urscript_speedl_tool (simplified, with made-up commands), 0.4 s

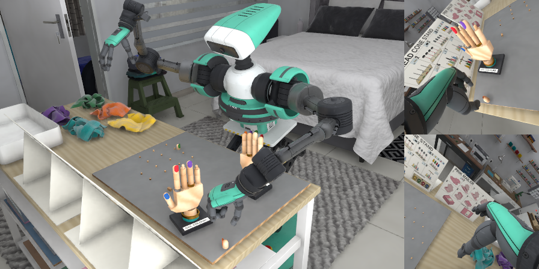R -334 318 1309, -1 100 0, -72 0 -69, 96, tips 15 -12 123, 21 106 124, 4 106 125, -13 107 122, -28 104 102. L 21 603 721, -6 100 1, 96 6 -27, 24, tips 15 -19 124, 15 -74 126, 6 -43 74, -10 -40 66, -21 -39 60. Base. Camera 1512, -3 44 90, 100 6 0

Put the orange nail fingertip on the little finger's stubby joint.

right: speedl(in_tool([0.000, 0.000, 0.000, 0.00, 0.00, 0.00]), a=5)
right: rq_move(0)
right: set_thumb([0.000, 0.000, 0.000])
right: set_index([0.000, 0.000, 0.000])
right: set_middle([0.000, 0.000, 0.000])
right: set_ring([0.000, 0.000, 0.000])
right: set_little([0.000, 0.000, 0.000])
left: speedl(in_tool([-0.004, 0.009, 0.083, 0.04, 0.03, 0.52]), a=5)
left: rq_move(192)
left: set_thumb([0.000, 0.000, 0.000])
left: set_index([0.000, 0.000, 0.000])
left: set_middle([0.000, 0.000, 0.000])
left: set_ring([0.000, 0.000, 0.000])
left: set_little([0.000, 0.000, 0.000])
set_base([0.000, 0.000, 0.000])
